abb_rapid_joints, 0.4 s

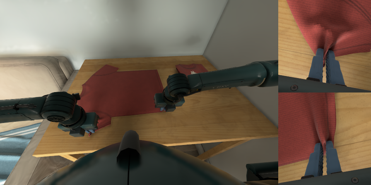R joints 93 44 -108 127 -114 75 -93, 392 -143 16, 26 0 -97, 1 -100 0, 8. L joints 78 58 -94 141 67 -85 85, 304 184 15, 13 0 -99, 1 -100 0, 7. Torso joints 261. Base. Head -4 47. Camera 108 -6 439, 68 -5 -73, -7 -100 0
T_ROB_R: MoveAbsJ [92.8,43.7,-107.9,126.8,-113.6,75.1,-92.9], vmax, fine, tool0;
T_ROB_R: g_MoveTo 7.8;
T_ROB_L: MoveAbsJ [78.1,57.7,-94.3,141.3,67.1,-85.3,85.4], vmax, fine, tool0;
T_ROB_L: g_MoveTo 7.4;
Set_torso [261.4];
Set_base [0.0,0.0,0.0];
Set_head [-3.9,46.9];

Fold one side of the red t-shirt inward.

T_ROB_R: MoveAbsJ [92.6,43.5,-107.9,126.6,-113.4,75.0,-92.9], vmax, fine, tool0;
T_ROB_R: g_MoveTo 4.8;
T_ROB_L: MoveAbsJ [78.0,57.5,-94.5,140.9,67.3,-85.3,85.2], vmax, fine, tool0;
T_ROB_L: g_MoveTo 4.3;
Set_base [-0.1,0.1,0.0];
